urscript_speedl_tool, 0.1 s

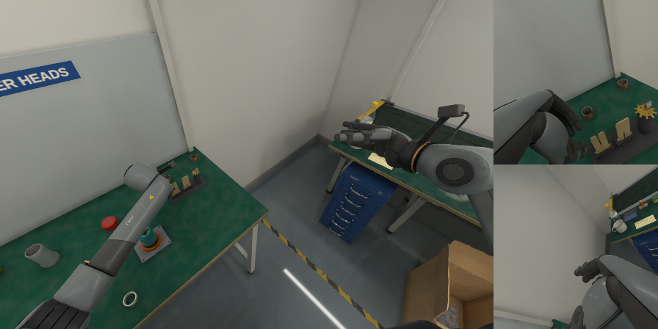R 238 287 402, -85 20 49, 53 34 78, 96, tips 17 -13 122, 29 106 123, 6 107 125, -18 107 121. L -327 605 511, 17 96 21, 67 4 -74, 17, tips 17 -30 123, 25 -63 125, 6 -64 124, -13 -40 67. Base. Head -10 45. Camera 726, 0 70 71, 100 0 0

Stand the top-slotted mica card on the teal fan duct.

speedl(in_tool([0.000, 0.000, 0.000, 0.00, 0.00, 0.00]), a=5) # right
rq_move(0) # right
set_thumb([0.000, 0.000, 0.000]) # right
set_index([0.000, 0.000, 0.000]) # right
set_middle([0.000, 0.000, 0.000]) # right
set_ring([0.000, 0.000, 0.000]) # right
speedl(in_tool([0.043, -0.010, 0.109, 0.00, 0.00, 0.00]), a=5) # left
rq_move(210) # left
set_thumb([0.000, 0.000, 0.000]) # left
set_index([0.000, 0.000, 0.000]) # left
set_middle([0.000, 0.000, 0.000]) # left
set_ring([0.000, 0.000, 0.000]) # left
set_base([0.000, 0.000, 0.00])
set_head([0.00, 0.00])
